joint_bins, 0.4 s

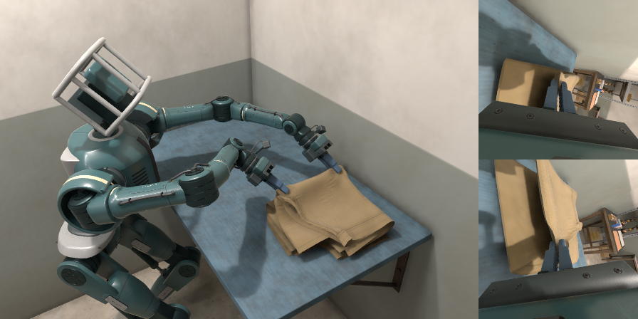R joints 105 5 -106 93 -129 92 43, 564 -5 125, 78 -27 -56, 36 -53 77, 5. L joints 89 26 -86 60 84 -41 -102, 739 112 123, 68 -41 -61, 36 -54 76, 6. Torso joints 264. Base. Camera 545 -1006 917, -10 83 -56, 100 8 -5

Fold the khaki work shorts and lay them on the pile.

131 142 141 129 140 117 119 0 141 111 126 106 131 101 122 0 128 128 128 128
